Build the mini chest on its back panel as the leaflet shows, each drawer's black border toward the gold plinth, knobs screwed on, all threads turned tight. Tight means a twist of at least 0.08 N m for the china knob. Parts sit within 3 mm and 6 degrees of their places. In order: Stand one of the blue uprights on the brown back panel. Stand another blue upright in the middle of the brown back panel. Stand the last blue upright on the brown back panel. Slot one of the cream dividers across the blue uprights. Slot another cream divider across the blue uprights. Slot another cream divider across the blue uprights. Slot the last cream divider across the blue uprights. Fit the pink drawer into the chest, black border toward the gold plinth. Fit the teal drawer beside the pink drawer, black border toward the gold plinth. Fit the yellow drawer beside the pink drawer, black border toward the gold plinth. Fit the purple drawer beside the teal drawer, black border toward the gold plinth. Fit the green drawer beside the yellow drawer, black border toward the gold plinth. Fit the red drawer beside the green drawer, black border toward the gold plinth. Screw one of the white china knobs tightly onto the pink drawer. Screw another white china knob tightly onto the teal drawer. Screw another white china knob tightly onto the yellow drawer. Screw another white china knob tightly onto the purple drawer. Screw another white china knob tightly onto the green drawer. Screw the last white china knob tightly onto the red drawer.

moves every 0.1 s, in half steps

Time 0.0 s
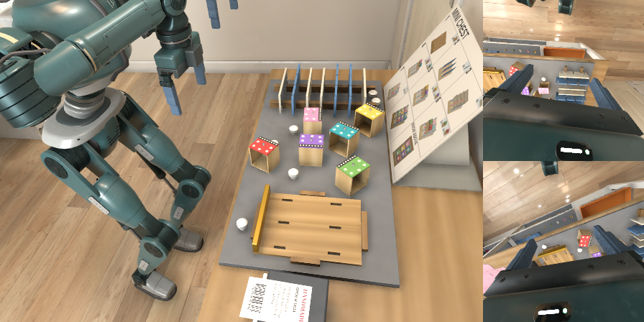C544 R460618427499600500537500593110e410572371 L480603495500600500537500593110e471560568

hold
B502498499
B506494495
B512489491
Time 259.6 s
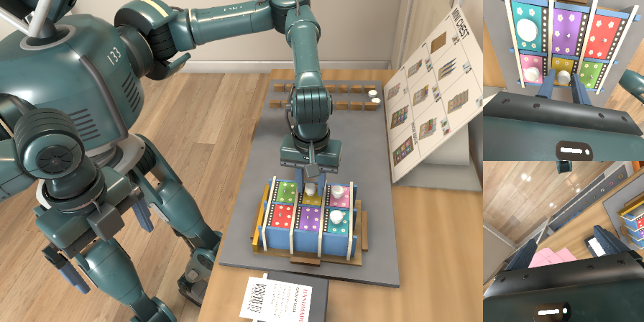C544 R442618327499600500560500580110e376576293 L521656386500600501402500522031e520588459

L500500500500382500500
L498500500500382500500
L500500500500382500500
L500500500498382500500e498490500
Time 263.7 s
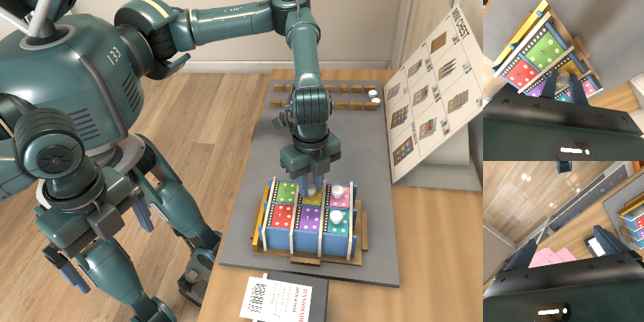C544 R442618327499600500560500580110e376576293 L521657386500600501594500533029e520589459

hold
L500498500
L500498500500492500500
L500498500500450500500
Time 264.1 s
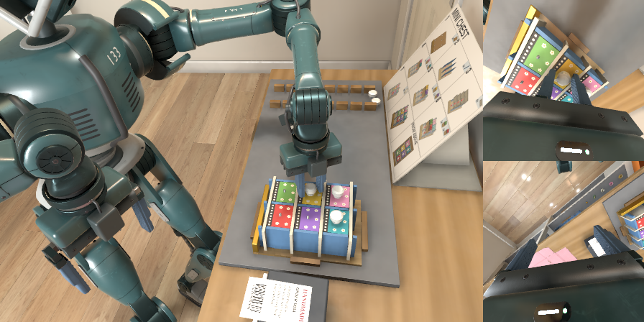C544 R442618327499600500560500580110e376576293 L521657386500600500597500523031e520590459

L500500500500406500500e499494496
L500500500500386500500
L500500500500382500500
L500500500498382500500
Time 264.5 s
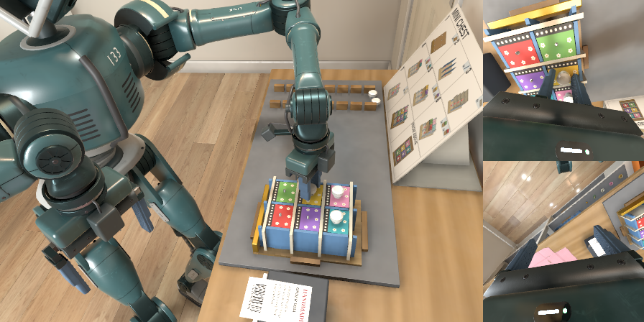C544 R442618327499600500560500580110e376576293 L521656386501600501561499580031e520589459

L500502500498382500500e500494498
L500500500500382500500
L500500500500382500500
L500500500498382500500
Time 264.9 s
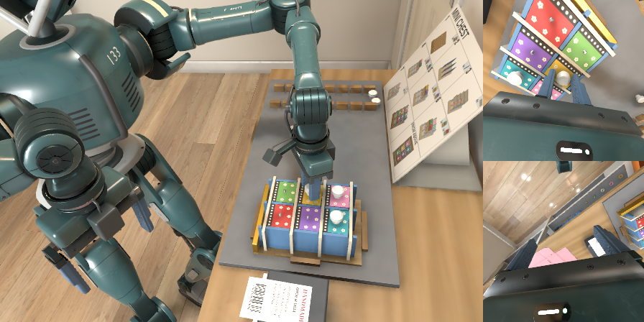C544 R442618327499600500560500580110e376576293 L521656386501600501466499594031e520588459

L500500500498382500500e500496498
L500500500500382500500
L500500500500382500500
L500500500500382500500
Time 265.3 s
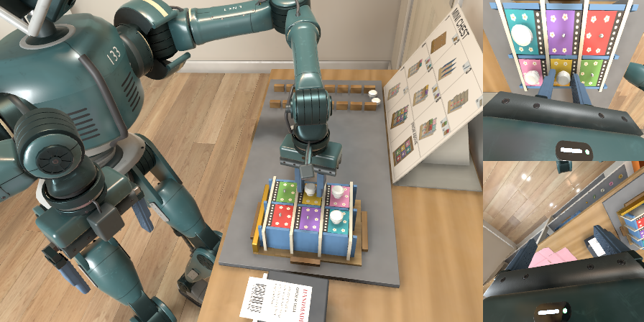C544 R442618327499600500560500580110e376576293 L521657386500600501405500532031e520588459

L500500500498382500500e500494498
L500500500498382500500
L500500500500382500500
L500500500500382500500
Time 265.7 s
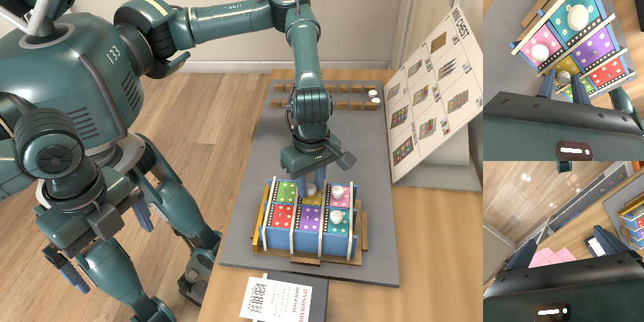C544 R442618327499600500560500580110e376575293 L521657386500600501415500447031e520587459

L500500500500384500500e498490500
L500500500500382500500
L500498500500382500500
L500498500498382500500
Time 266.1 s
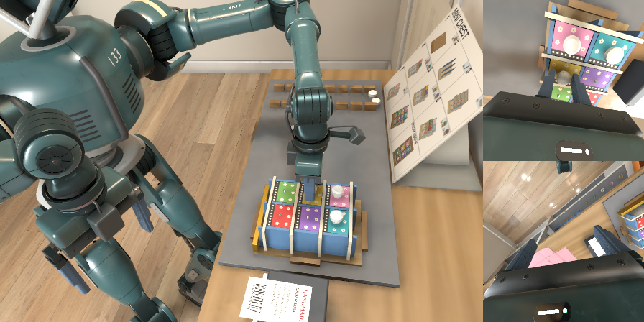C544 R442618327499600500560500580110e376576293 L521656386500600501488501401031e519586458

L500500500498382500500
L500500500500382500500e499492496
L500500500500390500485
L500500500500432500500
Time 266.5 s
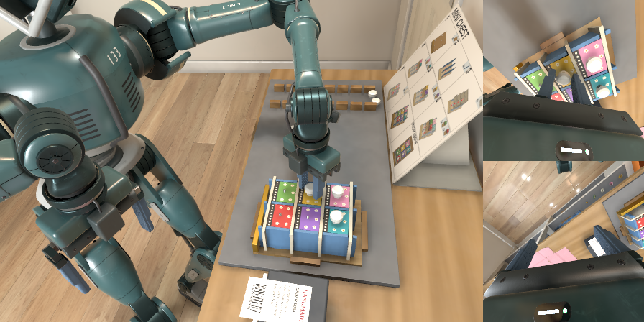C544 R442618327499600500560500580110e376576293 L521656386500600500568500427030e519585458

hold
hold
L500500500500508500500
L500502500500548500500
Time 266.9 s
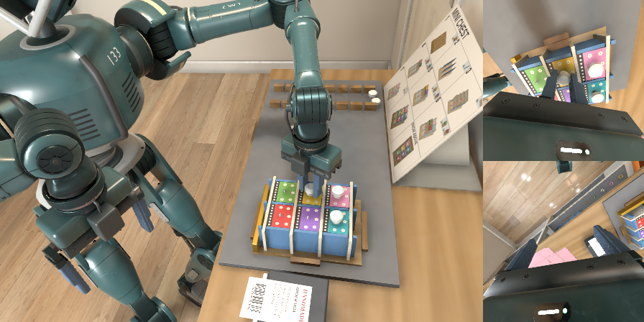C544 R442618327499600500560500580110e376576293 L521656386500600500574500432024e519585458

L500502500500594500490
L500502500500614500500
L500502500502618500500e500500498
L500502500502618500500
